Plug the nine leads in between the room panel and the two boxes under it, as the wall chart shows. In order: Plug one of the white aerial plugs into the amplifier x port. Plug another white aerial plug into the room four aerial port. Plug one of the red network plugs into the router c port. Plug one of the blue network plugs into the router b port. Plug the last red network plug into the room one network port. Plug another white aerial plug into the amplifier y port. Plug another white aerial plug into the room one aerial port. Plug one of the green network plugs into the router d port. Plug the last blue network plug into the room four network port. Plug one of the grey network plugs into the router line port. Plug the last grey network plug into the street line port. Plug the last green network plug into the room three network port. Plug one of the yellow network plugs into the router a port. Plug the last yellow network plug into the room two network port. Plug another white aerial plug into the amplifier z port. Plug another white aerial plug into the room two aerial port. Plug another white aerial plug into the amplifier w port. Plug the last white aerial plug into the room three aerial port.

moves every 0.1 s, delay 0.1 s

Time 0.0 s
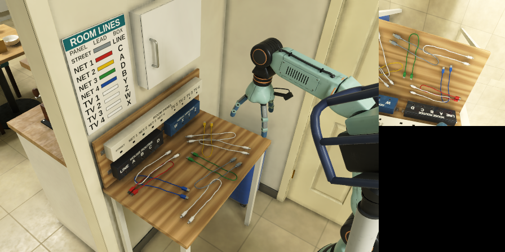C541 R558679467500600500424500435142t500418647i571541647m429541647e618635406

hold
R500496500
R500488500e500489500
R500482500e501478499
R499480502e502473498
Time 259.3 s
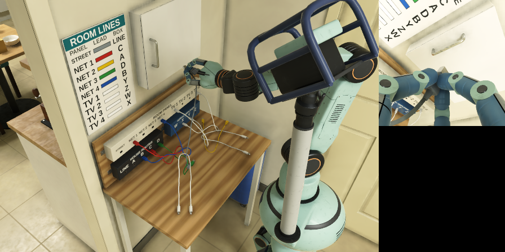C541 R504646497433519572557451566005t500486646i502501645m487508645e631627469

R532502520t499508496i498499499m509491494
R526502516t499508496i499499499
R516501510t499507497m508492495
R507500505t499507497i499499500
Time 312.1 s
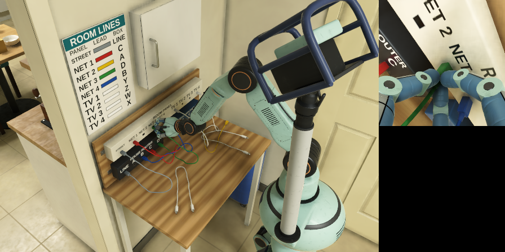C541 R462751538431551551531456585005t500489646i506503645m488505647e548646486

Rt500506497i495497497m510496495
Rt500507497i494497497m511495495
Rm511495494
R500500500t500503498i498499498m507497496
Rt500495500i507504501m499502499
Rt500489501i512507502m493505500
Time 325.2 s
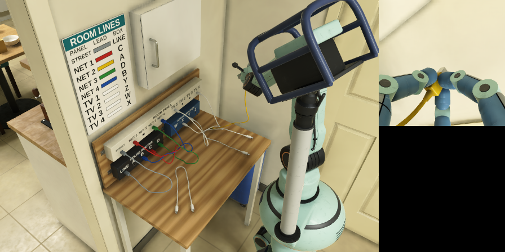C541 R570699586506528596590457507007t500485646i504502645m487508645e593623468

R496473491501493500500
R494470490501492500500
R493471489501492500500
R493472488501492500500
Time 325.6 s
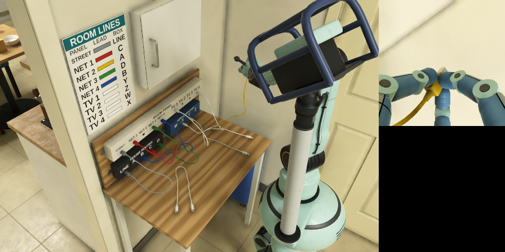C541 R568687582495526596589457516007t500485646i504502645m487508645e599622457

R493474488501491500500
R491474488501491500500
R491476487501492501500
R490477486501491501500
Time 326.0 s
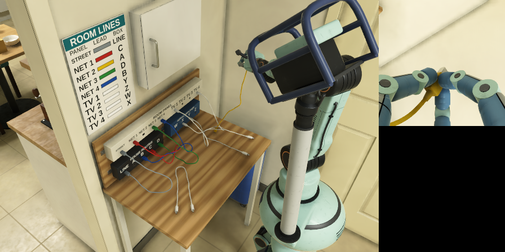C541 R563675576481524595586456528007t500485646i504502645m487508645e605623442

R490479485501491500500
R489479484501491500500
R487479483501491500500
R486480483501491500500t500509495i496498498m510491494
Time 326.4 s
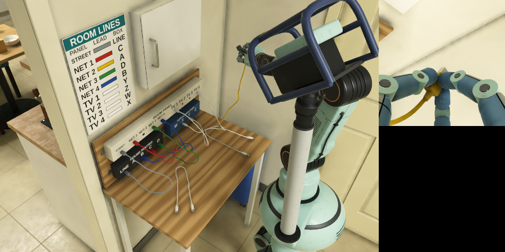C541 R559667570470523593582456537007t500485646i504502645m487508645e607624435

R485481481501491501500
R484483481500492501500
R484484481500492500500
R484486482501491500500t500508496
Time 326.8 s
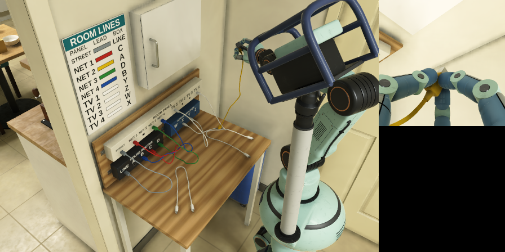C541 R553658562460522589577456546007t500486645i504502645m487508646e611627428

R483487481501491501500i497498498m509492494e509504490
R479486480500490501500m510491494e511509489
R482491479499492500500t500509496i496498498m511491493
R489482477501493501500t500510495i494497497m513490492
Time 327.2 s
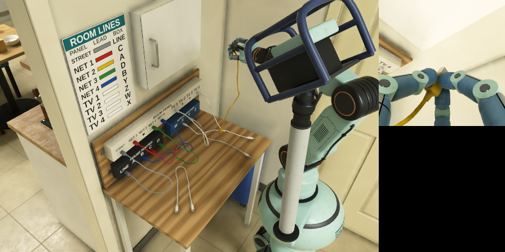C541 R545654554450521584572456554007t500486645i504502645m487508646e615628424

R491495490500495500500t500508496i496498498m510491494
Ri497498498m509492494
hold
hold
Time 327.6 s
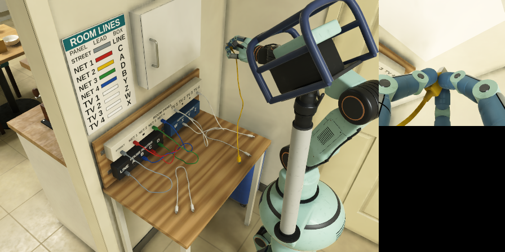C541 R542651550445520581569456558007t500486646i504502645m487508646e618630422

hold
hold
R498500501
R498500501
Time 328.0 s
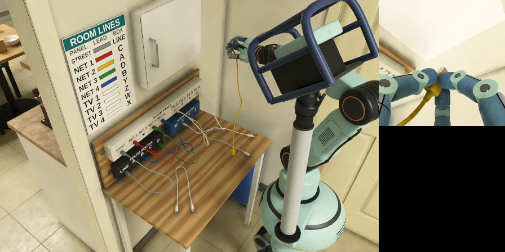C541 R542651550445520581569456558007t500486646i504502645m487508645e618630422

hold
hold
hold
hold
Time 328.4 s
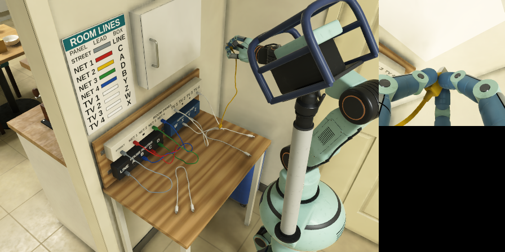C541 R542651550445520581569456558007t500486646i504502645m487508645e618629423

hold
hold
hold
hold
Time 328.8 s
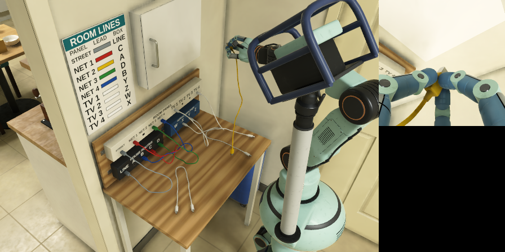C541 R542651550445520581569456558007t500486646i504502645m487508645e618629423

hold
hold
hold
hold
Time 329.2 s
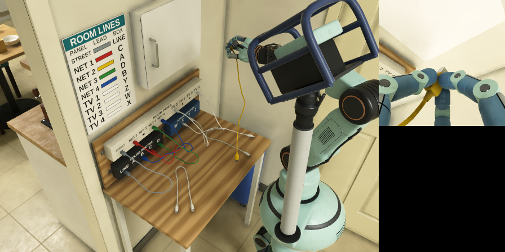C541 R542651550445520581569456558007t500486646i504502645m487508645e618629423

hold
hold
hold
hold
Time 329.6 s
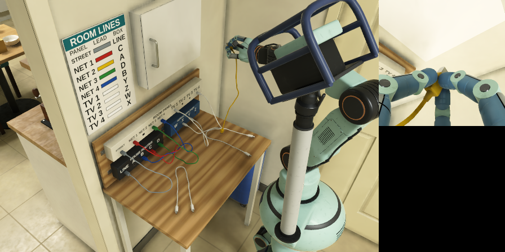C541 R542651550445520581569456558007t500486646i504502645m487508645e618629423

hold
hold
hold
hold
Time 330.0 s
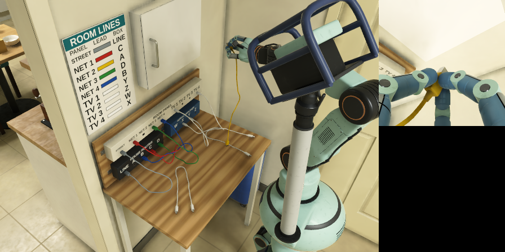C541 R542651550445520581569456558007t500486646i504502645m487508645e618629423

hold
hold
hold
hold
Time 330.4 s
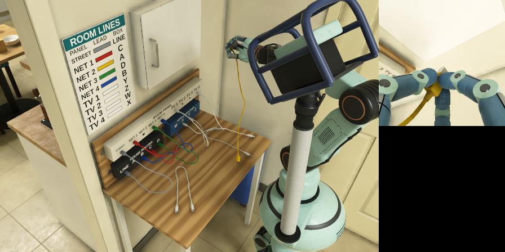C541 R542651550445520581569456558007t500486646i504502645m487508645e618629423

hold
hold
hold
hold
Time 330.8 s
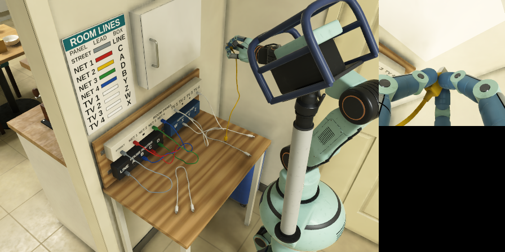C541 R542651550445520581569456558007t500486646i504502645m487508645e618629423

hold
hold
hold
hold
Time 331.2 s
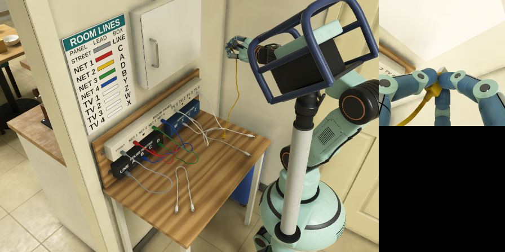C541 R542651550445520581569456558007t500486646i504502645m487508645e618629423

hold
hold
hold
hold
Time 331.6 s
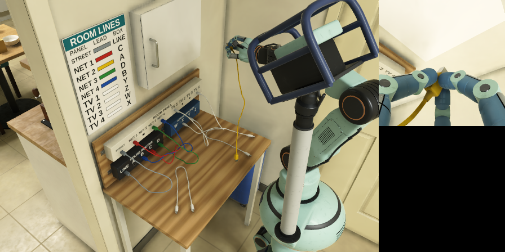C541 R542651550445520581569456558007t500486646i504502645m487508645e618629423

hold
hold
hold
hold
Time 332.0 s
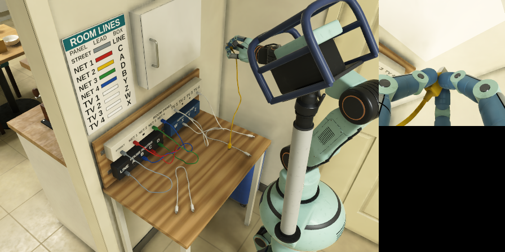C541 R542651550445520581569456558007t500486646i504502645m487508645e618629423

hold
hold
hold
hold
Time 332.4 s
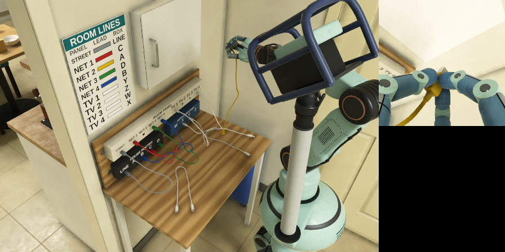C541 R542651550445520581569456558007t500486646i504502645m487508645e618629423

hold
R495501493500498500500
R489502485499495500500
R483503476499492501500
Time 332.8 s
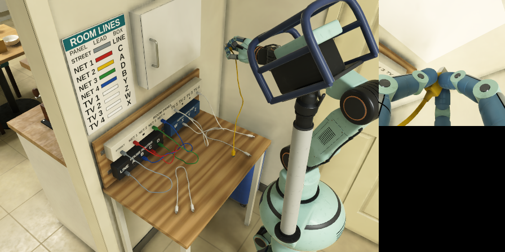C541 R540651548443520580567456559007t500486646i504502645m487508645e619630423

R478506471499490501500
R472509466498487500500i496498498m510492494
R468512464497485500500t500510496m512491493
R466517464496485499500t500511495i494497497m513490492
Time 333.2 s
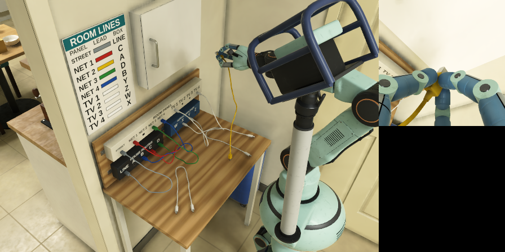C541 R529654534431521569557458570007t500486646i504502645m487509645e627631423

R467523466495486497500t500511494m513490491
R471532472494488495500i493496496m513489491
R477541479493490493500
R484548486492493492500
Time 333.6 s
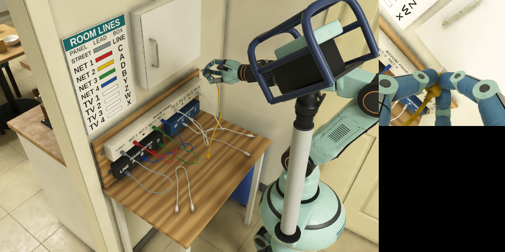C541 R516666520421530553541461583006t500486645i503502645m488509645e633630432

R489552491491495492500
R491553492490496492500
R490553492489496493500
R487552489489495494500
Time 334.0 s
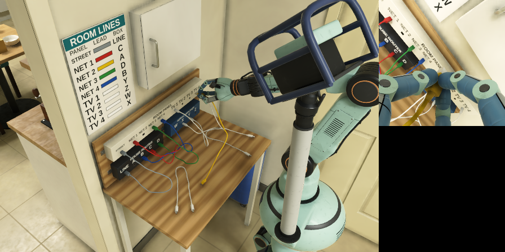C541 R511691514422548540529471591006t500486645i503502645m488509645e624625442

R484549487489495496500t500510495i495497497m512489492
R482549484489495497500t500509496i496498498m510490493
R480547481490494498500t500508496m510491494
R478544479491495499500t500509496m511490493
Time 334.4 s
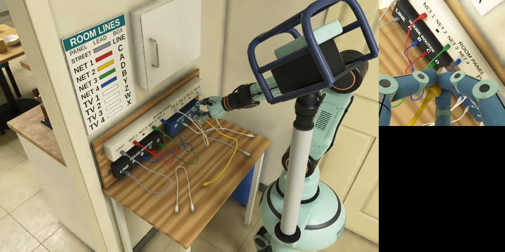C541 R503712507422557526521484597006t500486645i504502645m488509645e609622454

R476544478493496499500t500510495i494497497m512489492
R474544480495497499500t500511494i493496496m513489491
R472544482
R471542486501499499500i494497496
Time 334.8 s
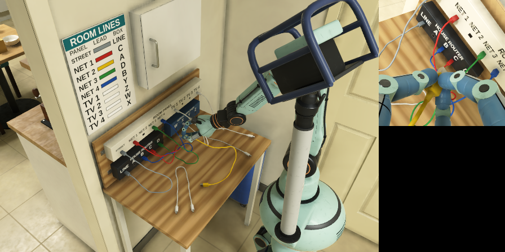C541 R493729499422560518517492598006t500486645i503502645m488509645e594623464

R470543490503500498500
R468542496506502497500
R467543500509504497500
R465541504510505497500
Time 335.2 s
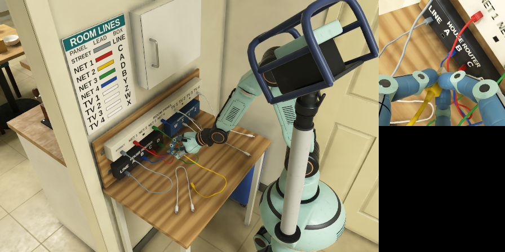C541 R478751496425561526519482597006t500486645i503502645m488509645e562633472

R464539508511505497500
R462537509511506497500
R460536509511506498500
R459535510510506500500
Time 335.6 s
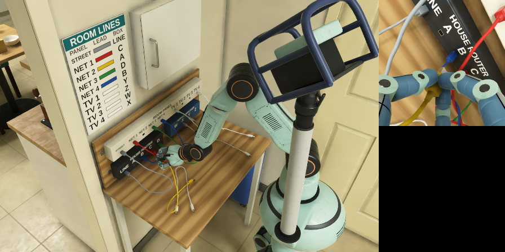C541 R464766500430560540525468592006t500486645i503502645m488509645e544645472

R460533510507505501500
R465527509504503502500t500508496i490494493m511492494
R471521508502501503500
R477516506
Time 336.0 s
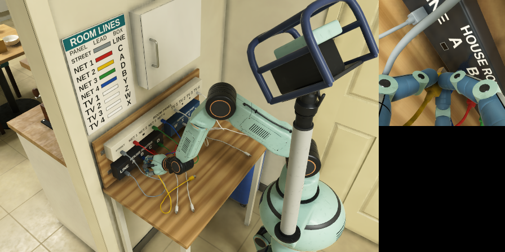C541 R447780505433555550531460586006t500486645i503502644m488509646e525666472

R482511504500500502500
R488507503500500502500t500507497i492496495m510493495
R493504502500500502500t500505498i494497496m508494496
hold
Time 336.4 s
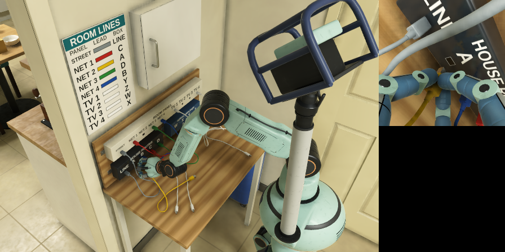C541 R442784506432553550532460586006t500486645i503502644m488509646e522671472

hold
R500500500t500506497
hold
hold
hold
